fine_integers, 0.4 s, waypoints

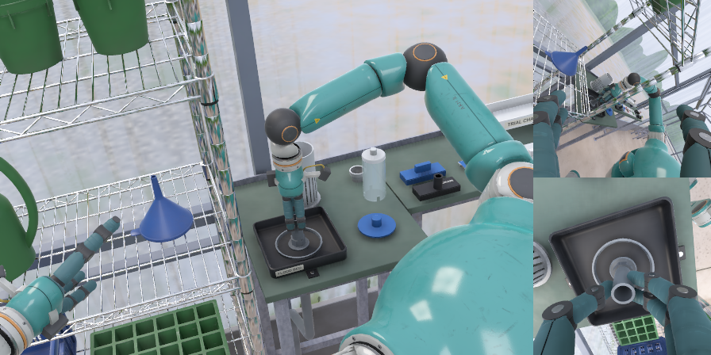R 497 -107 71, 0 -1 -100, -72 69 -1, 13, tips 0 -16 145, 12 14 145, -12 13 146. L 432 348 331, 33 -94 -10, -51 -27 81, 126, tips 0 75 145, 12 -74 147, -12 -74 147. Base. Camera -234 573 858, 64 -54 -55, -70 -70 -12
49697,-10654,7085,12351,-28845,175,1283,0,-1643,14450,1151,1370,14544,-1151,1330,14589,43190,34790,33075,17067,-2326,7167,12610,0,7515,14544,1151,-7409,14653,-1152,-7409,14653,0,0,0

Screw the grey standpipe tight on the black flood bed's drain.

49686,-10657,7228,12251,-28904,206,1913,0,-2048,14506,1151,1723,14592,-1152,1716,14638,43177,34762,33066,17106,-2348,7212,12610,0,7515,14544,1152,-7410,14652,-1151,-7410,14652,9,-3,1
